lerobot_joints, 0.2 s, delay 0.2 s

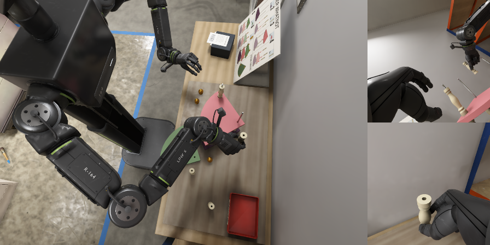R joints 64 38 -84 103 16 -72 136, 610 -112 251, 46 44 -77, 69 -72 0, 8, tips 12 25 104, 13 53 104, 6 38 53, -9 36 47, -18 35 42. L joints 40 66 -108 113 -99 -72 146, 403 189 213, 82 -43 -37, -33 17 -93, 40, tips 13 -13 105, 20 -66 105, 5 -66 106, -9 -34 55, -18 -33 50. Torso joints 925. Base. Camera 491 -308 941, -14 32 -94, 98 17 -8
{"right_j1.pos": 64.4, "right_j2.pos": 38.0, "right_j3.pos": -83.9, "right_j4.pos": 103.1, "right_j5.pos": 16.4, "right_j6.pos": -71.9, "right_j7.pos": 136.4, "right_grip.pos": 10, "right_thumb_x.pos": 12.4, "right_thumb_y.pos": 24.7, "right_thumb_z.pos": 104.4, "right_index_x.pos": 12.9, "right_index_y.pos": 53.0, "right_index_z.pos": 104.5, "right_middle_x.pos": 5.6, "right_middle_y.pos": 38.2, "right_middle_z.pos": 52.9, "right_ring_x.pos": -8.6, "right_ring_y.pos": 35.7, "right_ring_z.pos": 46.6, "right_little_x.pos": -18.3, "right_little_y.pos": 34.8, "right_little_z.pos": 42.4, "left_j1.pos": 40.2, "left_j2.pos": 65.9, "left_j3.pos": -107.8, "left_j4.pos": 112.6, "left_j5.pos": -99.4, "left_j6.pos": -71.8, "left_j7.pos": 145.6, "left_grip.pos": 50, "left_thumb_x.pos": 12.7, "left_thumb_y.pos": -12.9, "left_thumb_z.pos": 104.6, "left_index_x.pos": 19.8, "left_index_y.pos": -65.7, "left_index_z.pos": 105.4, "left_middle_x.pos": 5.0, "left_middle_y.pos": -65.8, "left_middle_z.pos": 105.5, "left_ring_x.pos": -8.5, "left_ring_y.pos": -33.5, "left_ring_z.pos": 55.0, "left_little_x.pos": -18.1, "left_little_y.pos": -33.0, "left_little_z.pos": 50.2, "t1.pos": 925.3, "forward.pos": 0.0, "left.pos": 0.0, "turn_left.pos": 0.0}

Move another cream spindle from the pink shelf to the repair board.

{"right_j1.pos": 50.4, "right_j2.pos": 37.5, "right_j3.pos": -85.6, "right_j4.pos": 87.7, "right_j5.pos": 1.4, "right_j6.pos": -58.6, "right_j7.pos": 146.6, "right_grip.pos": 0, "right_thumb_x.pos": 13.7, "right_thumb_y.pos": 35.2, "right_thumb_z.pos": 101.4, "right_index_x.pos": 14.1, "right_index_y.pos": 43.9, "right_index_z.pos": 101.7, "right_middle_x.pos": 5.6, "right_middle_y.pos": 38.2, "right_middle_z.pos": 52.8, "right_ring_x.pos": -8.7, "right_ring_y.pos": 35.9, "right_ring_z.pos": 46.3, "right_little_x.pos": -17.9, "right_little_y.pos": 34.8, "right_little_z.pos": 42.4, "left_j1.pos": 40.2, "left_j2.pos": 65.9, "left_j3.pos": -107.8, "left_j4.pos": 112.6, "left_j5.pos": -99.4, "left_j6.pos": -71.8, "left_j7.pos": 145.6, "left_grip.pos": 49, "left_thumb_x.pos": 12.8, "left_thumb_y.pos": -13.0, "left_thumb_z.pos": 104.6, "left_index_x.pos": 19.7, "left_index_y.pos": -65.8, "left_index_z.pos": 105.4, "left_middle_x.pos": 4.9, "left_middle_y.pos": -65.4, "left_middle_z.pos": 105.6, "left_ring_x.pos": -8.6, "left_ring_y.pos": -33.6, "left_ring_z.pos": 54.5, "left_little_x.pos": -17.9, "left_little_y.pos": -33.1, "left_little_z.pos": 50.1, "t1.pos": 925.1, "forward.pos": 0.0, "left.pos": 0.0, "turn_left.pos": 0.0}
